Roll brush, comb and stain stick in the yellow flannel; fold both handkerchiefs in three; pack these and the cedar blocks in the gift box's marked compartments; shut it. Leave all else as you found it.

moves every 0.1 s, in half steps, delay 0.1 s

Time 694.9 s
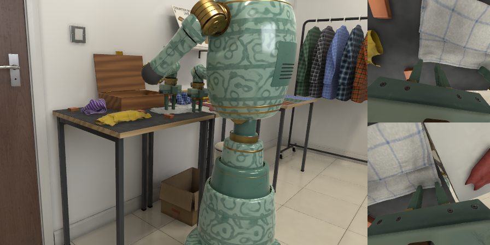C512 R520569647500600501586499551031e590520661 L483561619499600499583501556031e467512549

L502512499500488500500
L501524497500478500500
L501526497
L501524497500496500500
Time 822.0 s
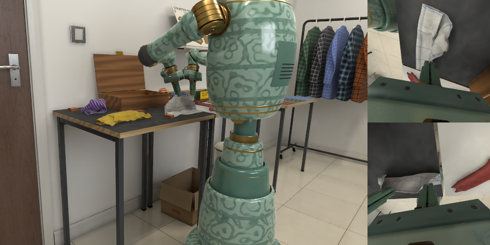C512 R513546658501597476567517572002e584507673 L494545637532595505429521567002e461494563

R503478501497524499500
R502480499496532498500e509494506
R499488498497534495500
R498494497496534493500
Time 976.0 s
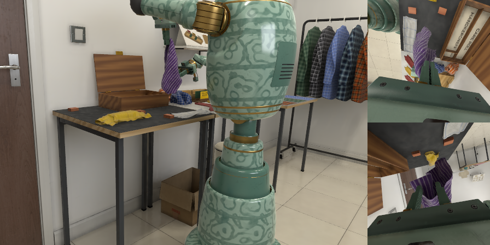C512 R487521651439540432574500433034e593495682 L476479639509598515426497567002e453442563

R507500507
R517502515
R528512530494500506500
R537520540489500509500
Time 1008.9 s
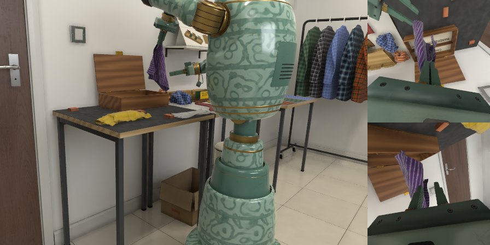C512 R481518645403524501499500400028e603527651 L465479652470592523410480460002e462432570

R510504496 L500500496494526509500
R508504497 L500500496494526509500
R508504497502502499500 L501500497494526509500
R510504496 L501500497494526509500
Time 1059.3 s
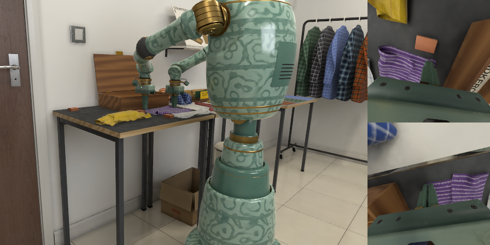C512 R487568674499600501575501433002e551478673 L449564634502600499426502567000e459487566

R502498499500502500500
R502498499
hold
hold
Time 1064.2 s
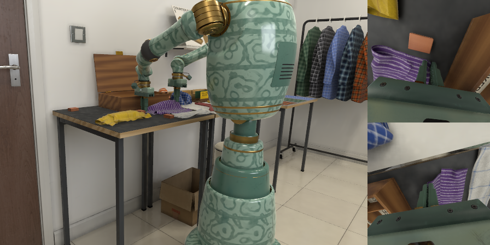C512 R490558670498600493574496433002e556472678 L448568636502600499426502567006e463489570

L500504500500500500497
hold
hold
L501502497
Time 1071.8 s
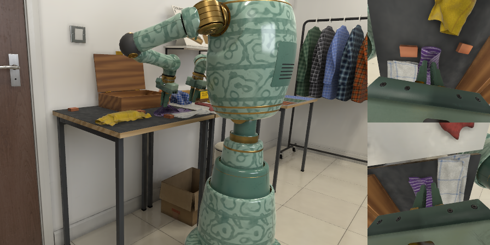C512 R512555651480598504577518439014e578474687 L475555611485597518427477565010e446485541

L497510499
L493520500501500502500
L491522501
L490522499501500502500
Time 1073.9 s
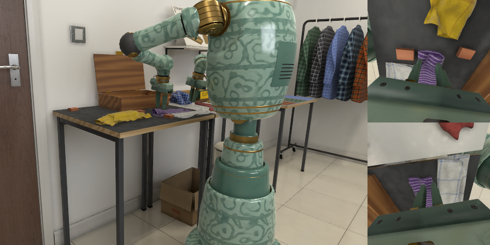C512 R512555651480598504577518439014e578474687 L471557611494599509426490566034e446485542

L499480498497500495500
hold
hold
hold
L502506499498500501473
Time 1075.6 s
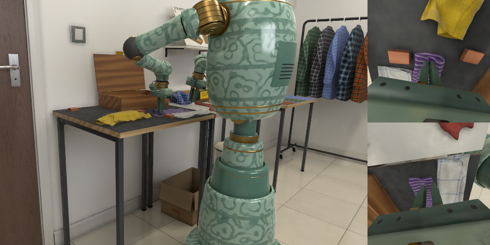C512 R512555651480598504577518439014e578474687 L470565613495600505426493566004e449488546

hold
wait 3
L500500500
L500502500
hold
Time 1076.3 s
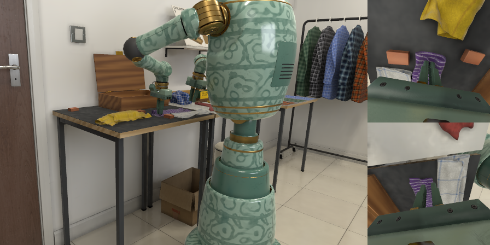C512 R512555651480598504577518439014e578474687 L470566613495600505425493566004e449489546

hold
hold
L498500501500500500513
L494502506
L493500507
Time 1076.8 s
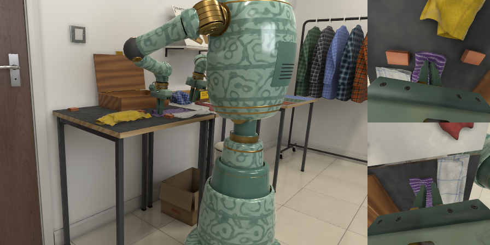C512 R512555651480598504577518439014e578474687 L470566613495600505425493566017e449489546

hold
L500498500501502502500
hold
hold
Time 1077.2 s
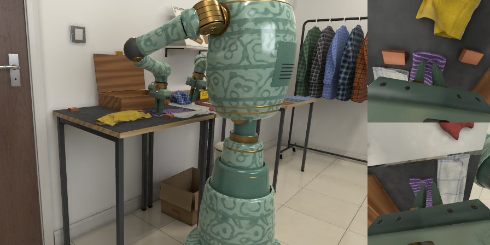C512 R512555651480598504577518439014e578474687 L469566614495600505426493567017e449489546

hold
hold
L498500501500498500513
L494502506
L493502507499500498500
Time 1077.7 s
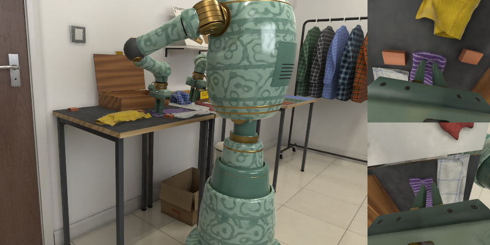C512 R512555651480598504577518439014e578474687 L469566614494600505426493566030e449489546

hold
L500498500
hold
hold
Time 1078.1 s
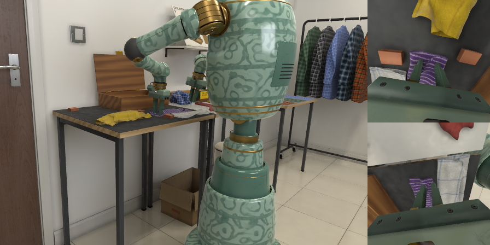C512 R512555651480598504577518439014e578474687 L468567615495600504426493566030e450489547

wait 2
L498500501500500500513
L494500506501500502500
L493500507
hold
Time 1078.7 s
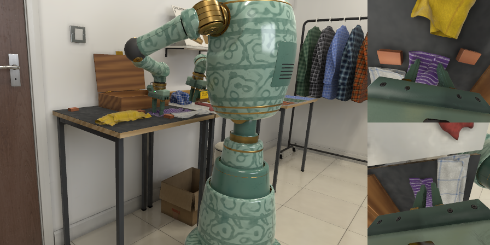C512 R512555651480598504577518439014e578474687 L467567616495600505426493567043e450489548

L500500500
hold
hold
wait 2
L504498495500500500490
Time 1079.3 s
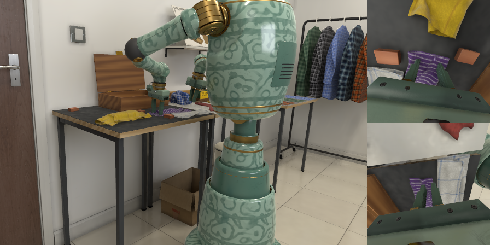C512 R512555651480598504577518439014e578474687 L466567616494600505426493566043e450489548

L507498493
L506498494
L503498498500500500497
hold
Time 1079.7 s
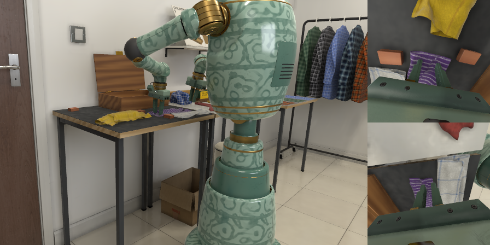C512 R512555651480598504577518439014e578474687 L467567615494600505426493566030e450489547

hold
L500500500
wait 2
L502498499500500500503
hold
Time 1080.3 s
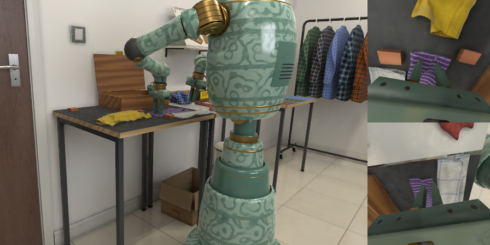C512 R512555651480598504577518439014e578474687 L467567615495600505426493566030e450489547

L501500497500500500490
L506500494500500500490
L507498493500500500497
hold
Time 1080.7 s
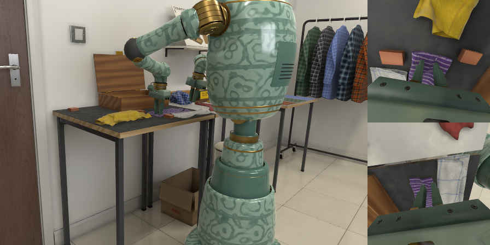C512 R512555651480598504577518439014e578474687 L468567615495600505426493567020e450489547

hold
hold
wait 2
L505498497500500500490
L508498495
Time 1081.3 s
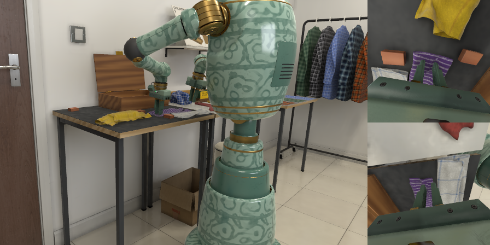C512 R512555651480598504577518439014e578474687 L469567614495600505426493566017e450489547

L506498494
hold
hold
L500500500
L500500500500500500504
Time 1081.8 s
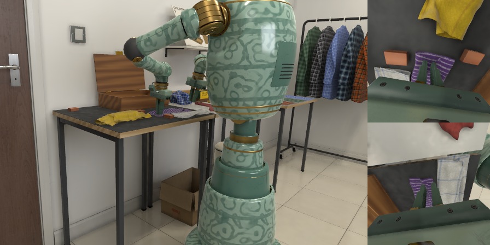C512 R512555651480598504577518439014e578474687 L469566613495600505426493566010e449489546

hold
L502500499500500500497
hold
hold
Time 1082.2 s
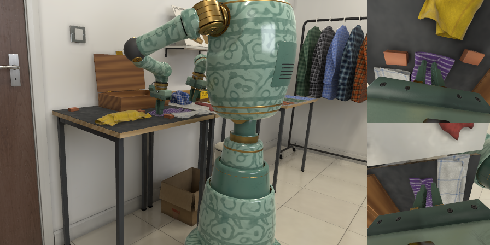C512 R512555651480598504577518439014e578474687 L469567613495600505426493566014e449489546

R496498500500502496500 L500490500499500498500
R490496504497502492500 L500480500
R484494508498504489500 L498470501498500497500
R480492510497504488500 L497464502
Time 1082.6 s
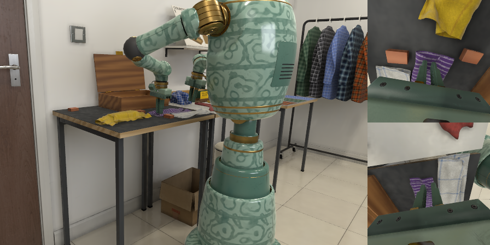C512 R511554652483599503577515438014e577474687 L470565614495600504426494567011e449488546

R479492508496504486500 L494462506496500498500
R480492510498506485500 L493462507495500496500
R482494509499506487500 L493466507497500495500
R485494507498504489500 L493472504498500497500
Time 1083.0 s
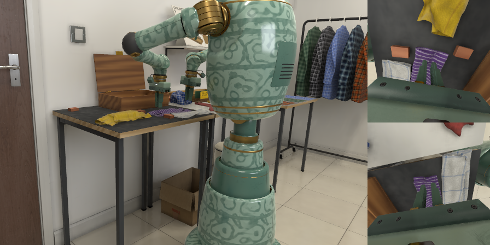C512 R506553654494600502576506435014e570472685 L468557615498600502425497567011e448483547

R489494505497502492500 L496480505
R493496504 L498484504497500499500
R497498502499500498500
hold
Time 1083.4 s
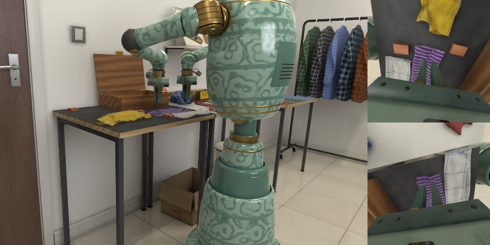C512 R503552655500600500575500433014e566471683 L467552616500600500426500567011e447480548

hold
hold
hold
R507500500 L507498500 B502502500
R512500500 L513498501 B503504500
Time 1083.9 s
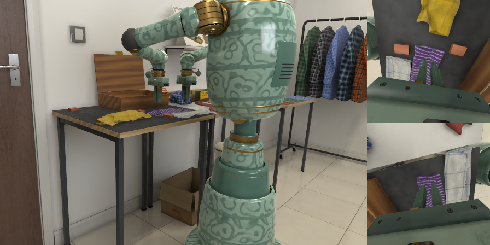C512 R503552655500600500574499433014e565471683 L467552616500600500426500567011e447480549

R514500500 L514500500 B505506500
R520498502 L519500500 B507507500
R523498502 L523500502 B508508500
R525500503 L527500505 B508510500
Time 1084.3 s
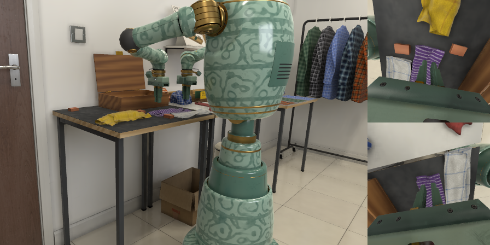C512 R504552655500600500574500433014e565471684 L467551616500600500425500567011e444480549

R530500502 L530498502 B509511499
R530498502 L529498501 B510511499
R528500504 L530500502 B510511500
R528500504e519490507 L530500502 B509511500
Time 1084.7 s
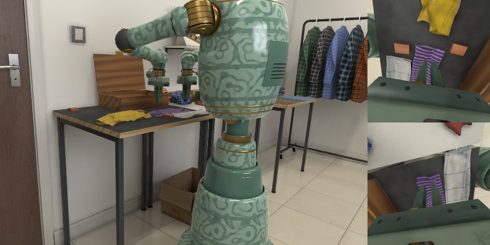C512 R504552655500600500574500433014e564471685 L467551616500600500426500567011e439481552

R529498501 L527498502 B509510500
R526498500 L524498501 B508509500
R523500502 L523500502 B507508500
R517500501 L520500502 B506507500
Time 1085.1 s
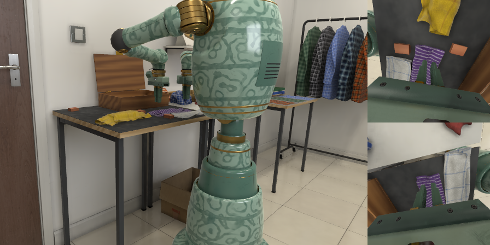C512 R504552655500600500574500433014e563469686 L467551616500600500426500567011e435481554

R513498501 L514498500 B505505500
R507498500 L507498500 B503503500
hold
hold
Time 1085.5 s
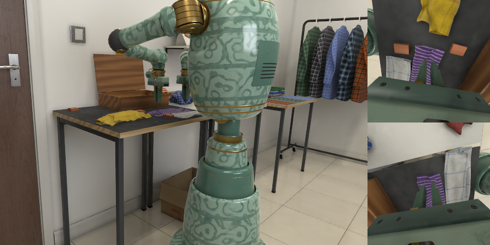C512 R503552655500600500574500433014e563469686 L467552616500600500426500567011e432481555

hold
R502500499
hold
hold
hold
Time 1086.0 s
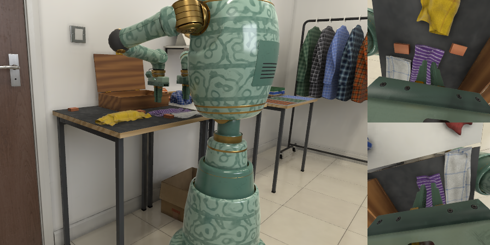C512 R503552655500600500574500433014e563469686 L467551616500600500426500567011e432481555

R500498500 L500498500
R500496500e502504503 Le496502500
Re502508506 L502496499e492506503
Re501512509 Le489510505
Re501514509 Le487510506
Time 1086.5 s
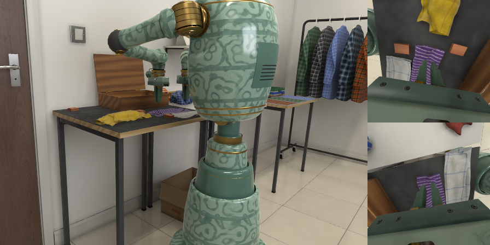C512 R503552655500600500574500433014e563470687 L467551616500600500426500567011e432482555

Re502516511 L500498500e485512507
Re502518511 L500498500e485512507
R502500499e501518509 Le486512509
Re500514507 L500500500e490510506
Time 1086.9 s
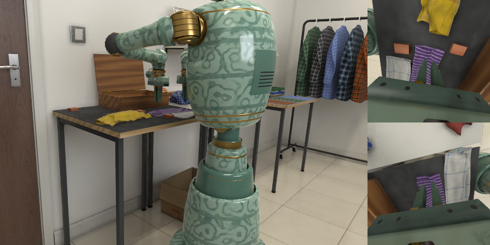C512 R503552655500600500574500433014e563474689 L467551616500600500426500567011e428485556

Re499512506 Le492510505
R500502500
R500502500
hold
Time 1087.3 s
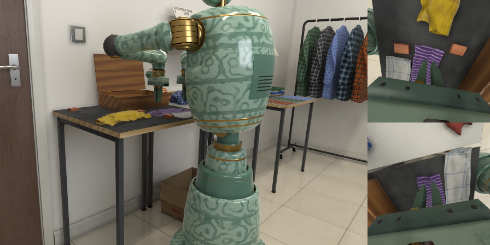C512 R503552655500600500574500433014e563476691 L467551616500600500426500567011e427486557

hold
hold
hold
R499506498500500500527 L502506499500500500530
R497512495 L502514499
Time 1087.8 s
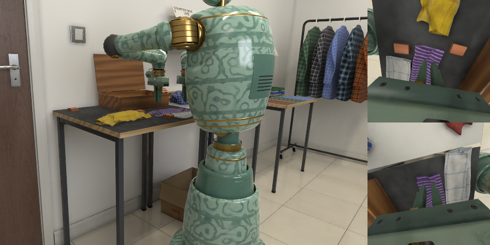C512 R503552655500600500574500433019e563476691 L467552616500600500426500567011e427486557

R494520494 L499520498
R491526494 L499526498
R490528495 L501528497
R490526495501500502500 L501528497
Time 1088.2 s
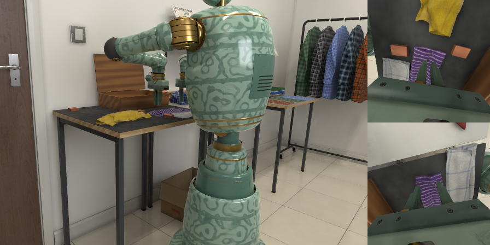C512 R502557654501600500574499433041e561479690 L467557616500600500426500567015e427489557

R492528495 L501528497
R495528496 L501528497
R498524497 L500526500
R499520498 L500520500
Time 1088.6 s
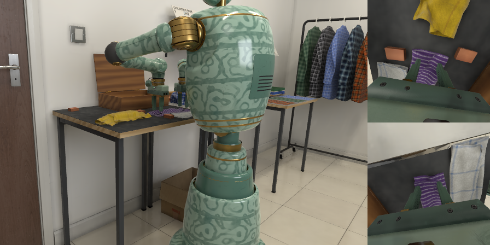C512 R500564653500600500574500433041e558483689 L467563615500600499426500567041e428494556

R502516499 L502514499
R500512500 L502510499
hold
L500502500
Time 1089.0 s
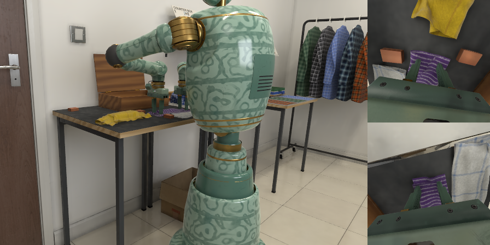C512 R500567653500600500574500433041e558485689 L467566615500600500426500567041e429496556

hold
hold
hold
R502502499
L502502499
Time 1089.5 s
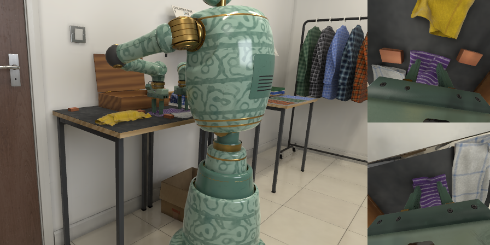C512 R500567653500600500574500433041e558486689 L467566615500600500426500567041e429496556

R500504500 L502504499
R500504500 L499504498
R502504499 L499504498
L500504500
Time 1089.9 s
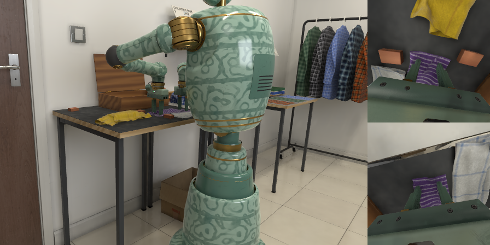C512 R500568653500600500574500433041e558486688 L467567615500600500426500567041e429497556

L502506499
L502506499
hold
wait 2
R502502499499500498497 L502506499499500498497
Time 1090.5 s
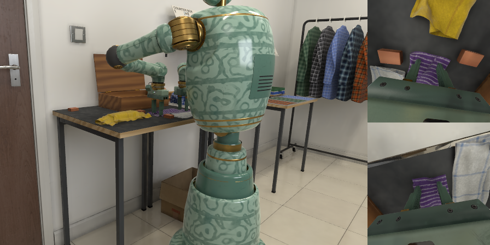C512 R500568653500600500574501433041e558486688 L467568615499600500426499567041e429497556

R502502499499500498508
R500504500500500500497 L502504499499500498497
hold
R502502499499500498497 L501504497500500500497
